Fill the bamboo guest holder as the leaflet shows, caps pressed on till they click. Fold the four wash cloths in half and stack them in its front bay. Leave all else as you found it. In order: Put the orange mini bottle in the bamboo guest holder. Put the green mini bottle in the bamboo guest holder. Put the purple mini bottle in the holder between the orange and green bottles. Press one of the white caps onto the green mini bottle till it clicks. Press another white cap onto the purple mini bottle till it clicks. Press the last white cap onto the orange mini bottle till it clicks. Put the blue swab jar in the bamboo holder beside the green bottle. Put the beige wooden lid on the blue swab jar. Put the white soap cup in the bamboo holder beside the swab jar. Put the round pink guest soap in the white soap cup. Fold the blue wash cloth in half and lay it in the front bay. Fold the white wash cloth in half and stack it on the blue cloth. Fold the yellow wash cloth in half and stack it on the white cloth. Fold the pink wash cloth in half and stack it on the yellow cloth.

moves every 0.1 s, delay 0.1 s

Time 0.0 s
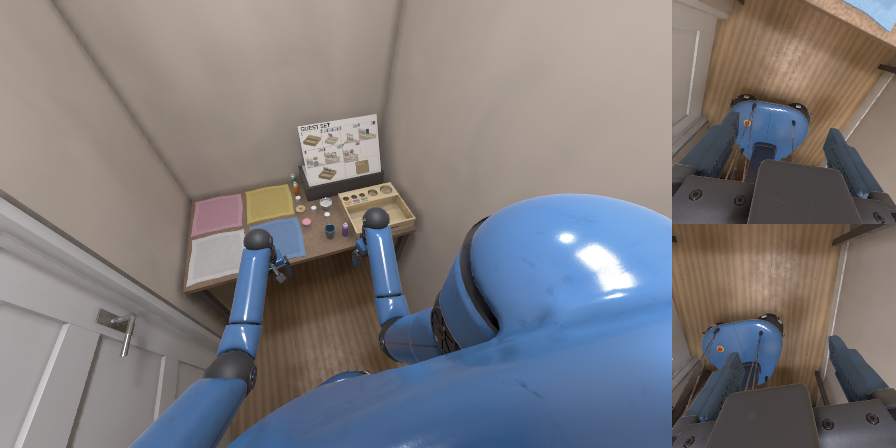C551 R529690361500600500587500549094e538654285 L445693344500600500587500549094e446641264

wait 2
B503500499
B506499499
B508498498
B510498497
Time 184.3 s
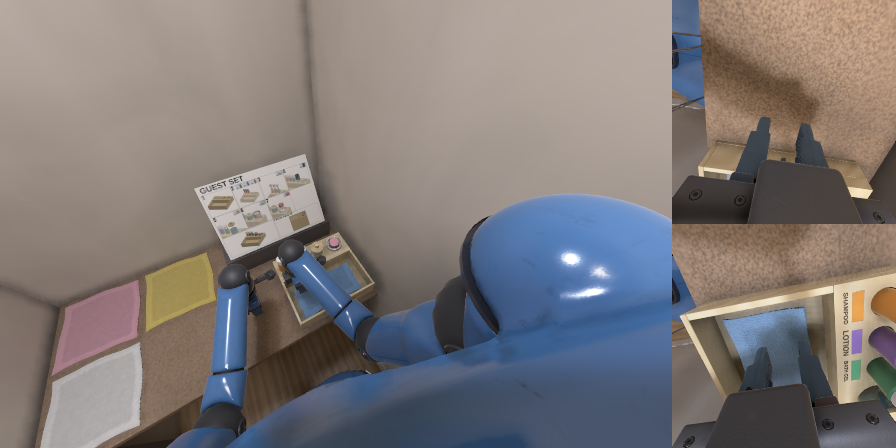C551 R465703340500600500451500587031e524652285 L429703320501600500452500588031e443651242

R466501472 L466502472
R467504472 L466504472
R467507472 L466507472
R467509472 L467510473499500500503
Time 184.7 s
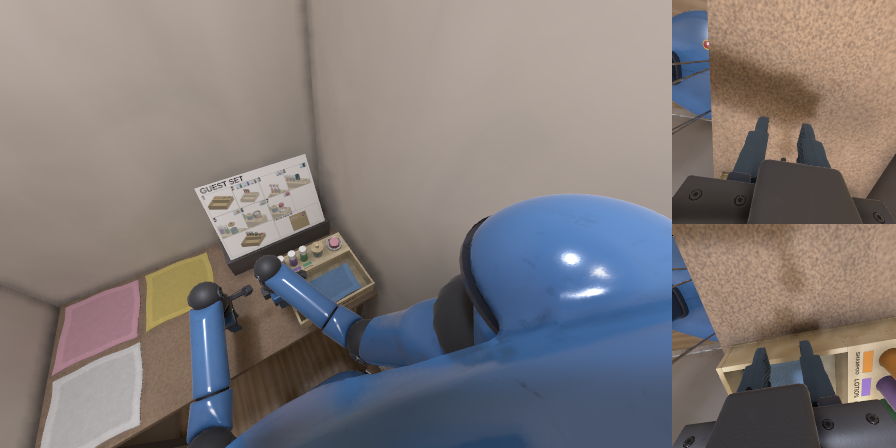C551 R450704327500600500451500587034e518651284 L414704308500600501452500588034e441653233

R468511472 L468512473
R468513472500500500503 L468513472
R468513472 L468514472
R469513472500500501504 L468514473
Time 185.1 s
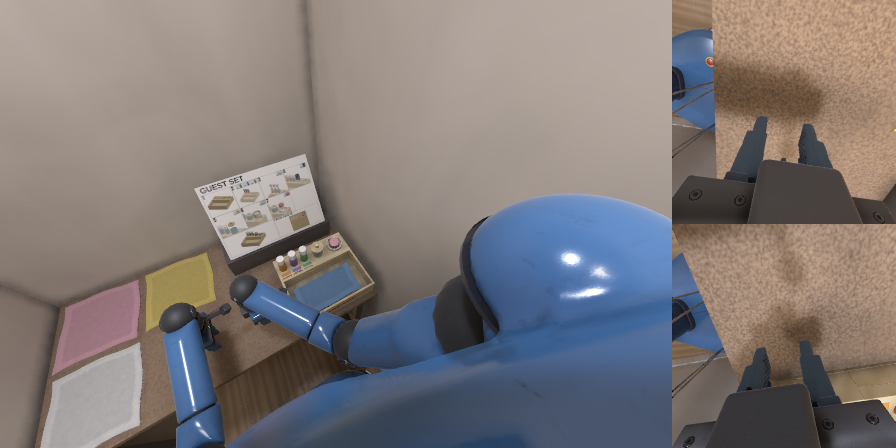C551 R436710314500600500451500587034e510649282 L399710295501600500452500588037e440654227

R469514472 L468514473
R470514473 L469513473500500501503
R472512476 L472512476
R476510479 L476511480
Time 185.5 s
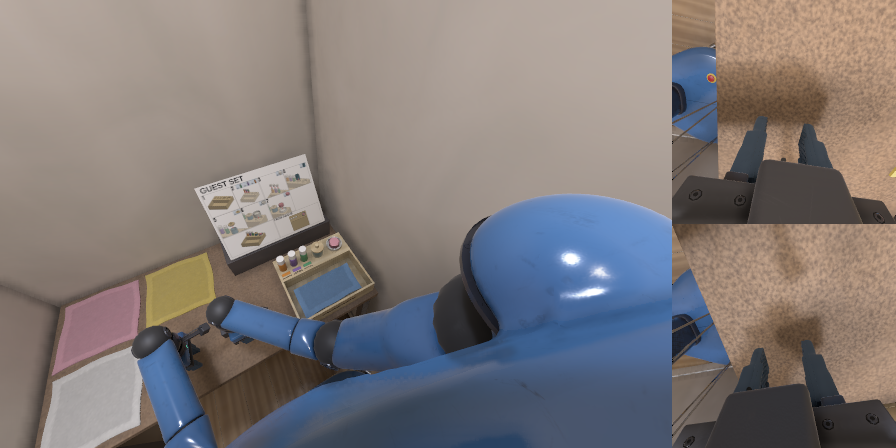C551 R421717301500600500452499587038e497643280 L384717282500600500452500588037e439654224

R482507484499500500500 L482508485
R488504489 L487505490
R494502495 L494502494
hold
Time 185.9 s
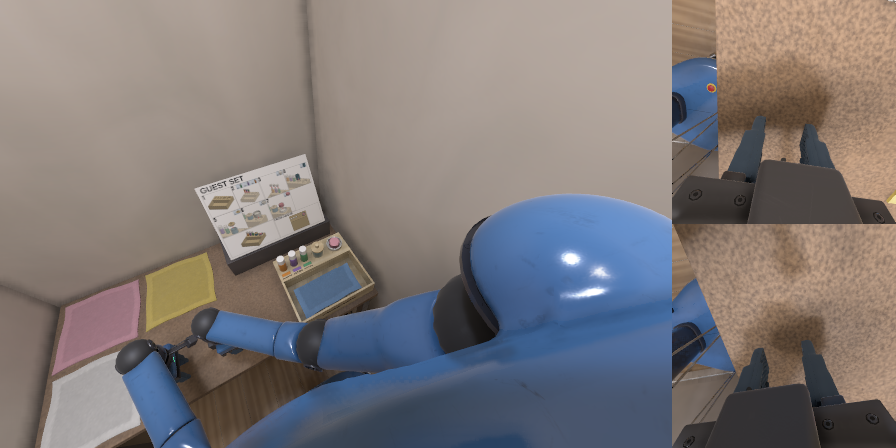C551 R415719296500600500452500587038e490639280 L378719277500600500452500588040e438654224

hold
hold
hold
B501504500
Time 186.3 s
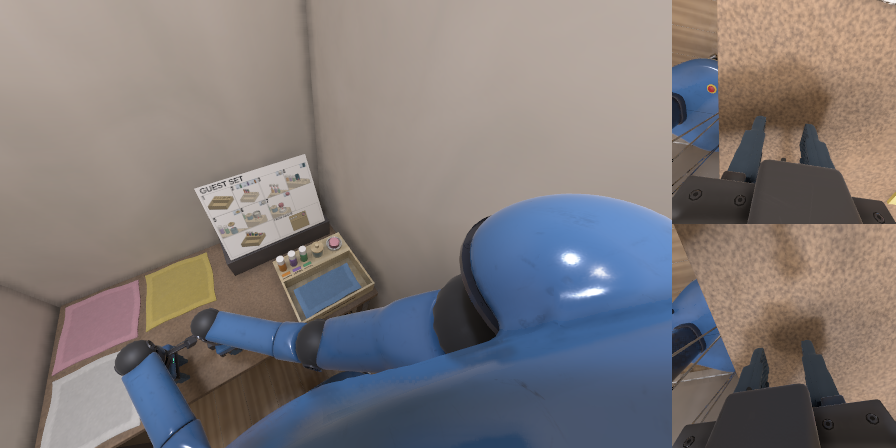C551 R415719296500600500452500587038e490639280 L378719277500600500452500588040e438654224

B502512500
R499500499 B504522500
B506530500
B507537500
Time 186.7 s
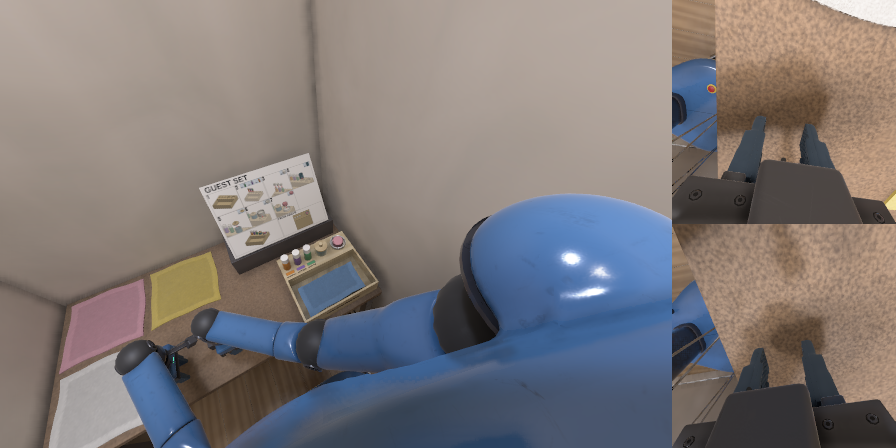C551 R414719296499600499452500587038e490639279 L377719276499600500452500588040e437654224

B508543500
B509549500
B510553500
B510555500
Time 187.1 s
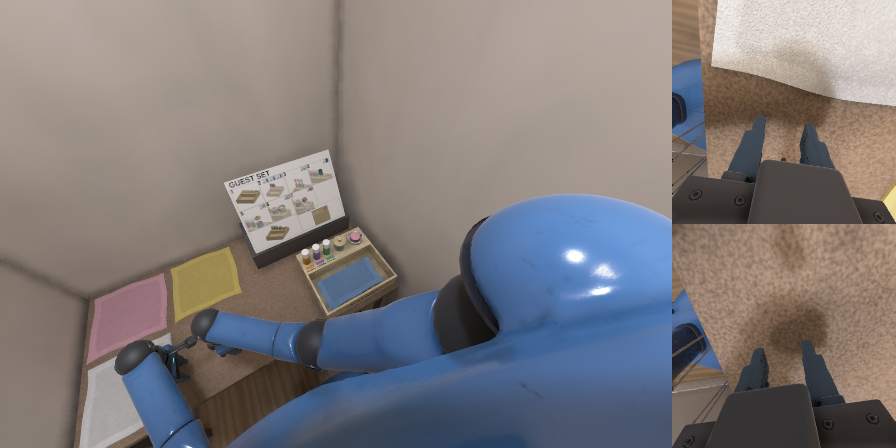C551 R414719296500600500451500587038e493639280 L378719277500600500452500588040e440654225

B511557500
B511559500
B511558501
B510555501
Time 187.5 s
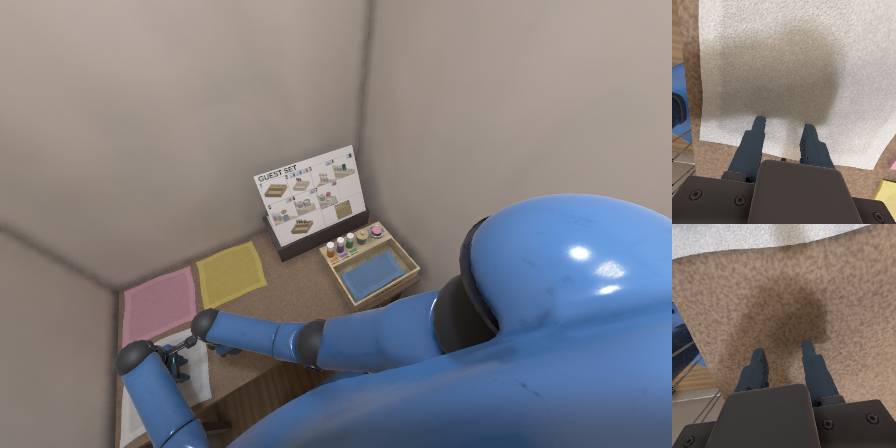C551 R415719296500600500452500587038e490639280 L378719277500600500452500588040e438654224

B510552500
B509547500
B508541500
B506535500
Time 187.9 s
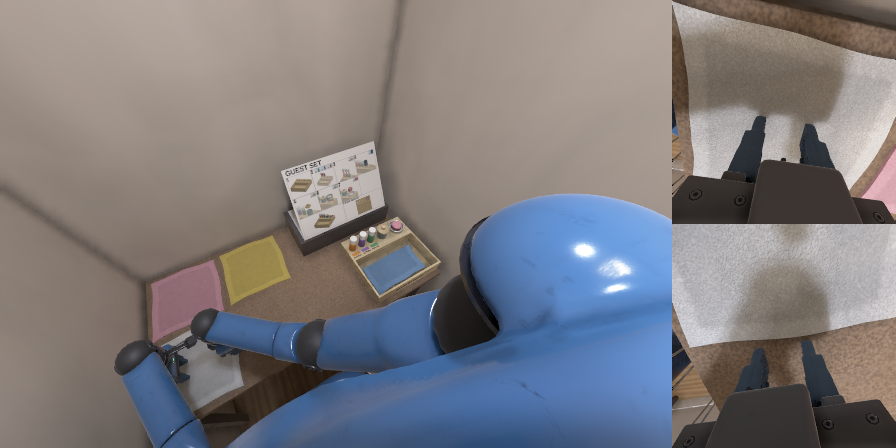C551 R415719296500600500451500587038e491639280 L378720277500600500452500588040e439654224

B505528500
B504519500
B502510500
hold
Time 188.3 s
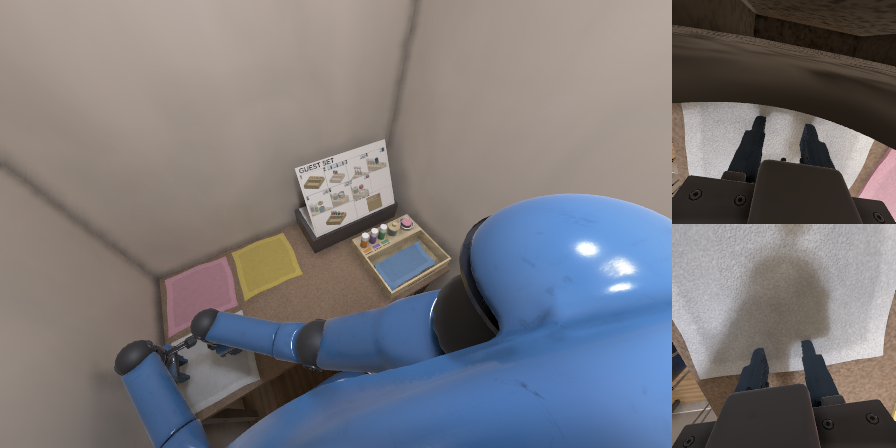C551 R415719296500600500451500587038e492639280 L379720277500600500452500588040e440654224

hold
hold
hold
hold
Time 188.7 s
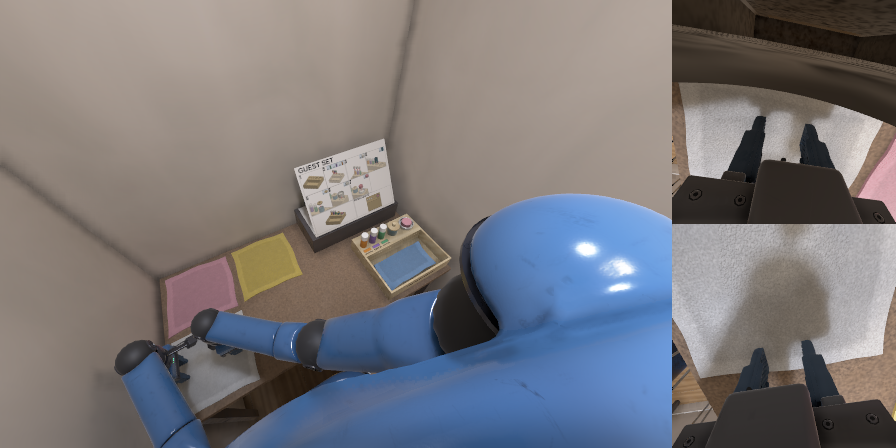C551 R414719296500600500452500587038e489639279 L377719277500600500452500588040e437654223

hold
hold
hold
hold
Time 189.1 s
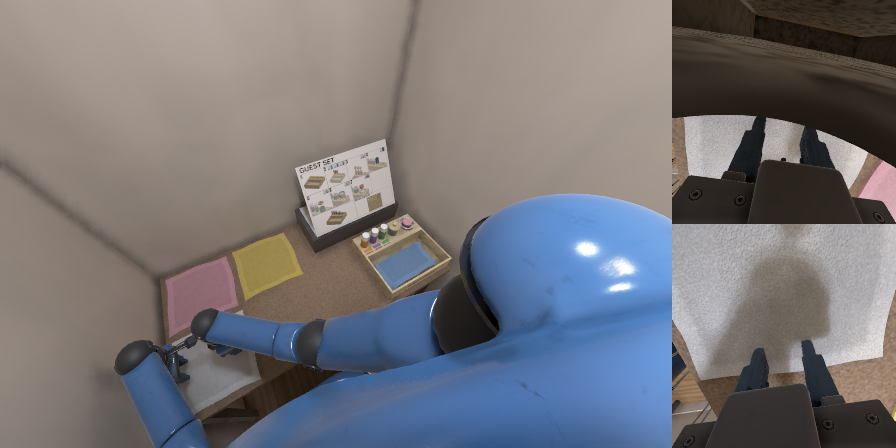C551 R415719296500600500451500587038e491639280 L378719277500600500452500588040e438654224

hold
R500505500 L500505500
R499510500 L499510500
R500512500 L499512500
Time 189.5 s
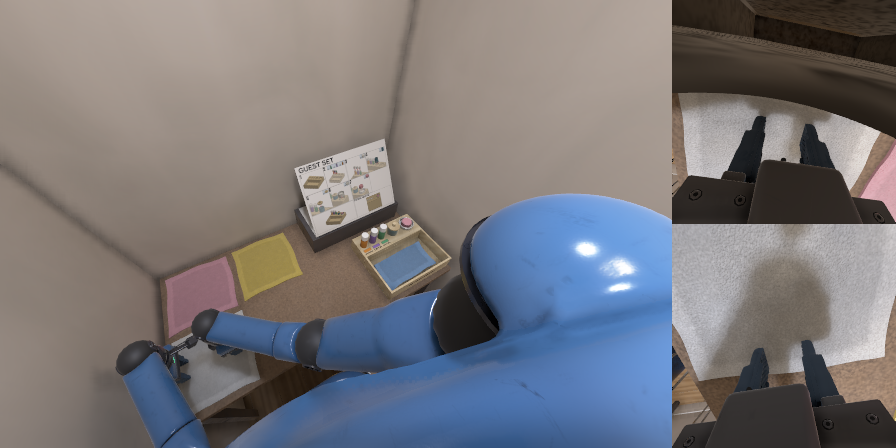C551 R415721296500600500451500587038e489638280 L378721277500600500452500588040e437654224

R500511500 L500511500
R500509500 L501509500
R500507499 L501506500
R500504499 L500503499
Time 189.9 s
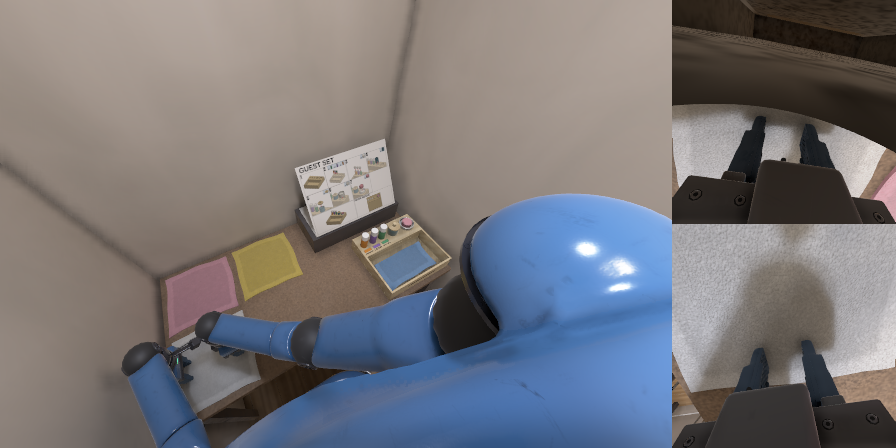C551 R415725296500600500452500587038e488637280 L378725277500600500452500588040e437654224

hold
L500500500
hold
hold
R500501500 L500501500
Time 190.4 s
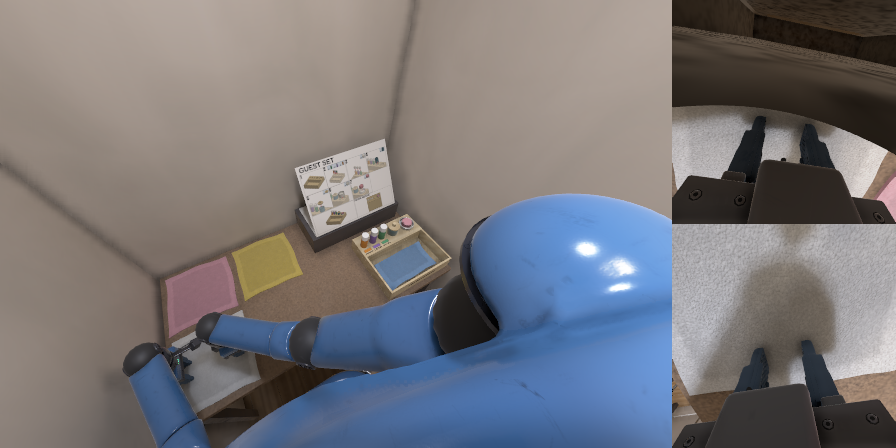C551 R415726296500600500452500587038e487637280 L378726277500600500452500588040e437654224

R500502500 L500502500
R500503500 L500502500
L500503500
hold
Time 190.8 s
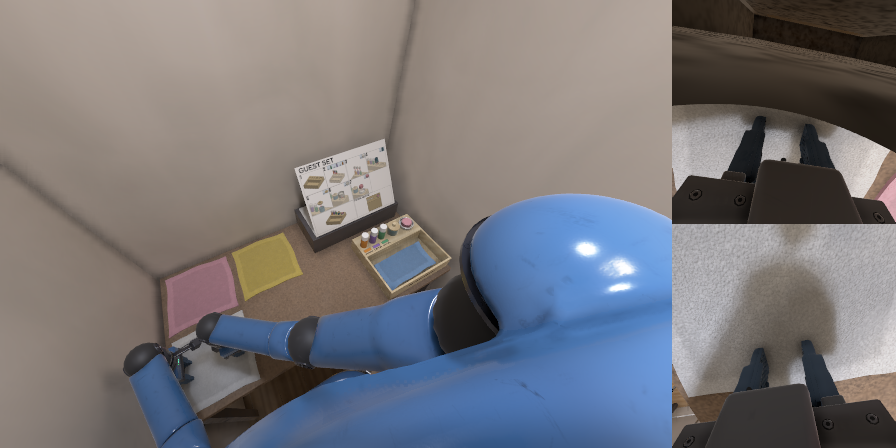C551 R414727296500600500451500587038e486636281 L377727277500600500452500588040e436654225

R500503500
hold
R501502500500500500497 L500503500500500500495
hold
R500503500
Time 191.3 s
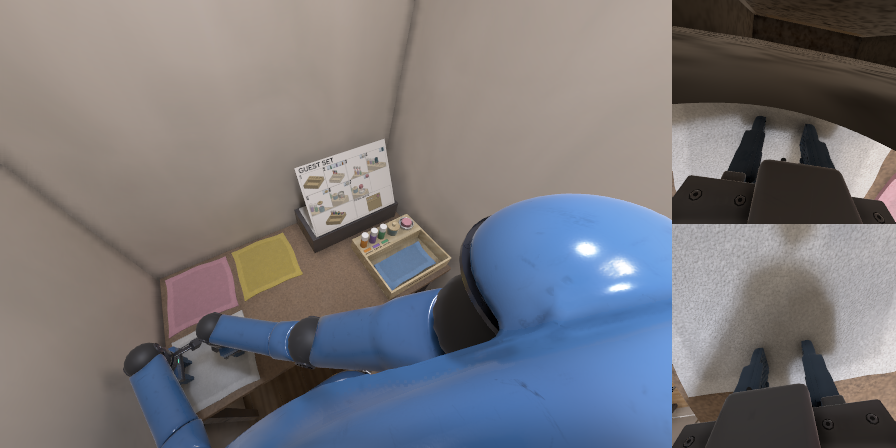C551 R414727296499600500451500587036e486636280 L377727277499600500452500588040e436654225

R500503500500500499497
hold
R501502500
R501502500500500500497 L500503500500500499495
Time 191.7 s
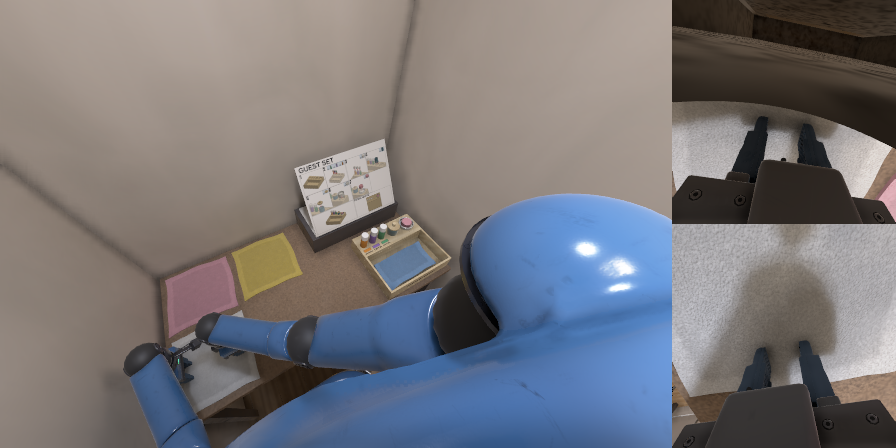C551 R414727296500600500452500587033e485636281 L377727277499600500452500588035e436654225

R501503500
R501503500500500500497
hold
R501503500500500499497 L500503500500500500494
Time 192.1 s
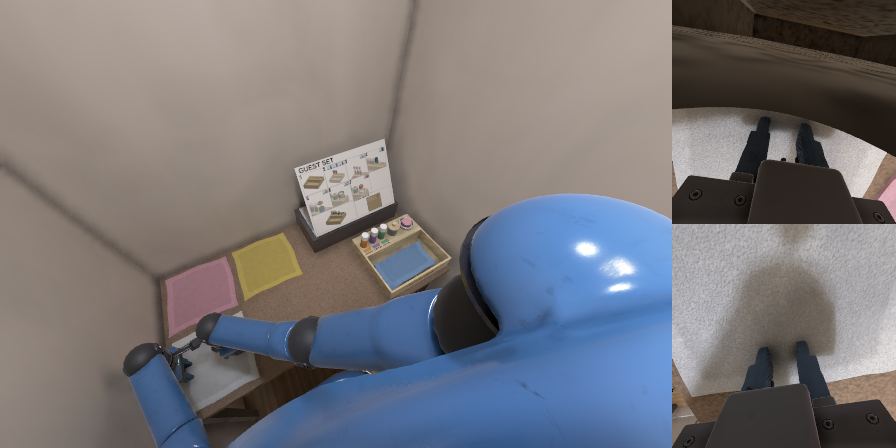C551 R414727296499600500452500588028e486636280 L377727277500600500452500588031e436654225

hold
R501503500500500500497
hold
R501503500500500500496 L500503500500500500494
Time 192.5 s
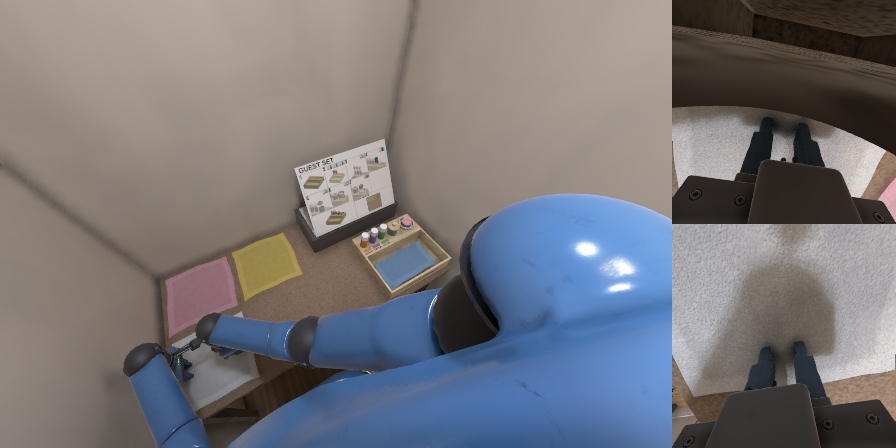C551 R414727296499600500452499588024e486636280 L377727277500600500452500588026e436654225

hold
R501503500500500499495 L500503500500500500495
hold
R501503500499500500492 L500503500500500499492
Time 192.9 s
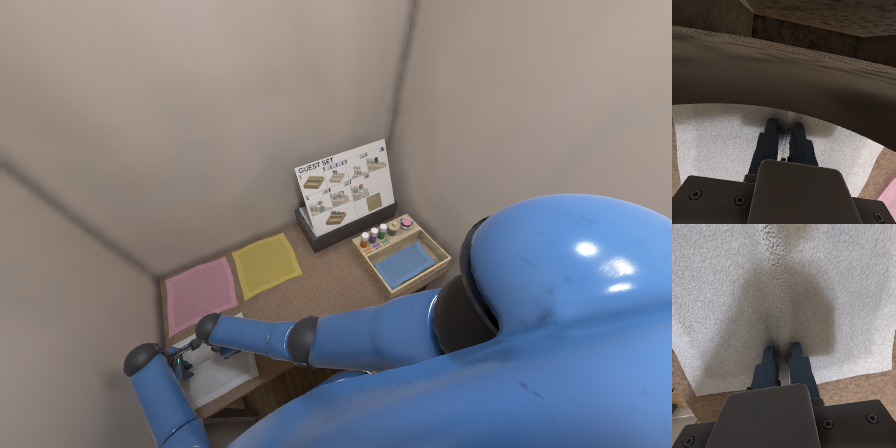C551 R414727296500600500452500588016e485636281 L377727277499600500452499588016e436654225

R501503500499500500492 L500504500500500499492
hold
L500503499
hold
L500503500
hold
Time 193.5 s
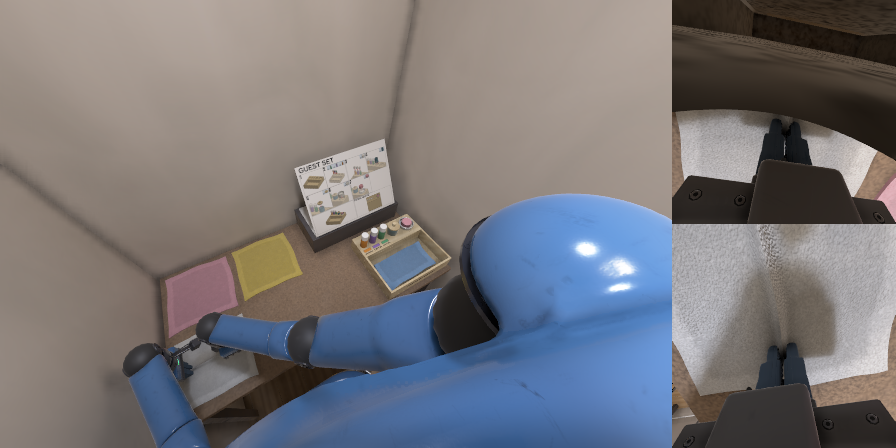C551 R414727296499600500452500588007e486636281 L377727277500600500452500588007e436654225

hold
hold
hold
R501504500
hold
R501503500
L500504500
hold
L500503500
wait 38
R501497500 L500498499
R501490501 L501491499
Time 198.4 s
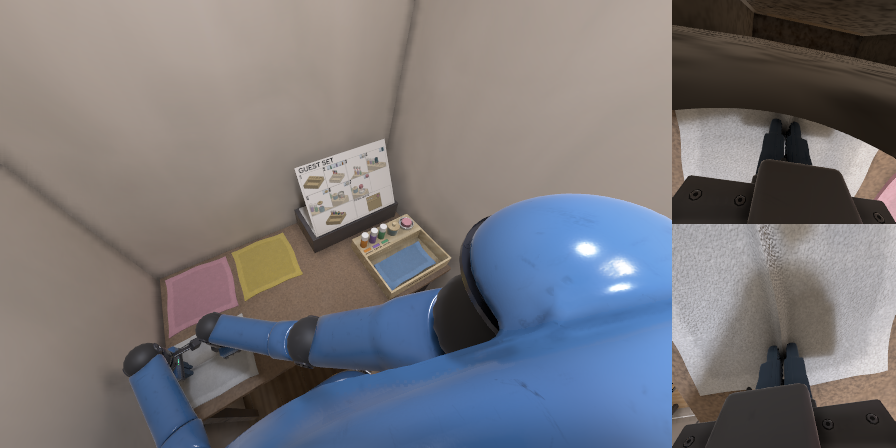C551 R414726296499600500452500588007e486636281 L377726277500600500452500588007e436654225

R500481501501499499495 L501481499499500500495
R500473501 L501473499
R501470500 L502471499
R502471500 L503471498
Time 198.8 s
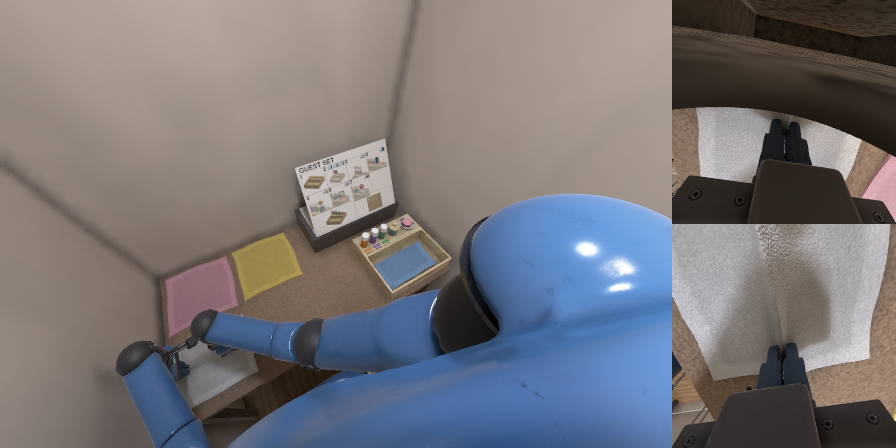C551 R414717296500600500451500587007e491639279 L378717276500600500452500588006e438654223

R504472499 L504471499
R504471499 L504471500
R505472499 L504472500
R506473499 L506473499
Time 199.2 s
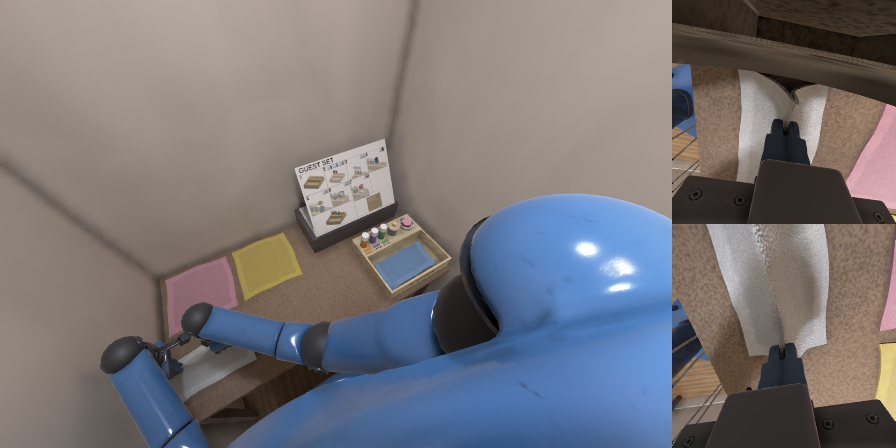C551 R415705296500600500451500587004e493641279 L380706276500600500452500588004e439654223

R513477500 L513476499
R520482500 L520482499
R526490500 L525490500
R529497500 L528496500
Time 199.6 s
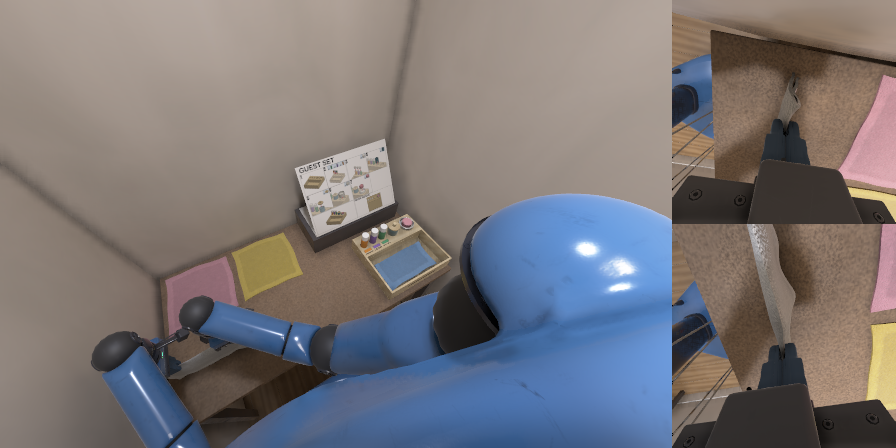C551 R423694296500600500451500587004e502646278 L387695276500600500452500588004e442655220

R530499500 L530499500
R529499501 L530500500
R529500501 L529500500
R529500500 L529500500
